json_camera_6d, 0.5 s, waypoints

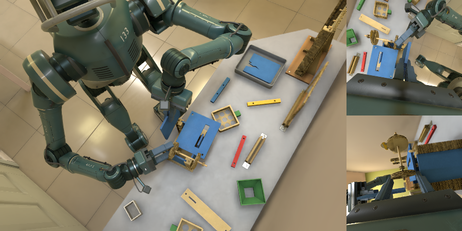R -9 117 887, 89 -43 16, 8 48 87, 61. L -13 5 811, -9 67 73, -88 -40 25, 6. Base. Camera 1045, -11 -35 -93
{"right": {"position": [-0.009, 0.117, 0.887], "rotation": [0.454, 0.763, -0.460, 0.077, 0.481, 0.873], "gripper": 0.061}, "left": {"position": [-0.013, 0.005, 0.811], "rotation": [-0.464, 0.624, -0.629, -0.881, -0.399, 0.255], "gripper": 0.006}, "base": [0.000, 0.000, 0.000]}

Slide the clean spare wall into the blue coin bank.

{"right": {"position": [-0.007, 0.123, 0.902], "rotation": [0.460, 0.764, -0.452, 0.048, 0.487, 0.872], "gripper": 0.054}, "left": {"position": [-0.022, 0.028, 0.828], "rotation": [-0.465, 0.623, -0.629, -0.880, -0.400, 0.255], "gripper": 0.005}, "base": [0.000, 0.000, 0.000]}
